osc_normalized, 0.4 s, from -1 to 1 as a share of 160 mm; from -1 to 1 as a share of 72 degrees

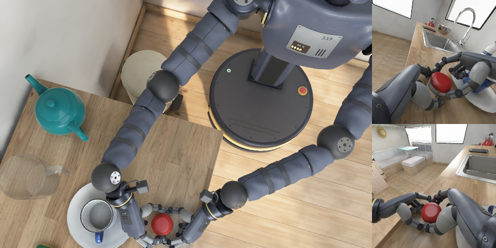R 717 -271 965, -13 60 -79, 98 21 0, 59, tips 15 10 124, 23 83 125, 6 84 125, -10 41 66, -22 39 60. L 715 -259 931, 12 -83 -55, -99 -14 0, 55, tips 15 -12 124, 24 -82 126, 7 -82 125, -10 -40 63, -21 -39 56. Camera 672 -219 1990, -23 -6 -97, -28 96 1

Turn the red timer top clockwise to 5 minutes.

[0.000, 0.000, 0.000, 0.000, 0.000, 0.000, 0.14, 0.006, 0.099, -0.012, 0.001, -0.041, -0.006, 0.000, -0.045, -0.011, 0.000, 0.000, -0.020, 0.005, 0.000, -0.019, 0.000, 0.000, 0.000, 0.000, 0.000, 0.000, 0.16, 0.000, -0.010, -0.007, 0.000, 0.013, 0.000, -0.006, 0.014, -0.001, 0.001, 0.000, -0.017, -0.002, 0.001, -0.011]
